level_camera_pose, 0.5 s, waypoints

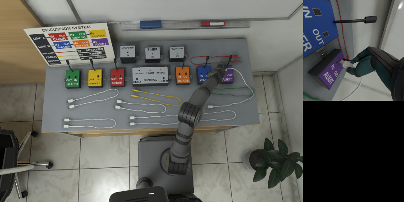R 455 1189 473, 67 74 1, -1 0 100, 4, tips 14 28 104, 14 51 105, 5 38 53. Base. Camera 1280, 2 97 23, 100 -2 0
R614797368567574501499500600004t500500500i500500500m500500500 B500500500

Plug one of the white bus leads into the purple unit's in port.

R614800369569572501499500600000t500503499i500495498m500499501
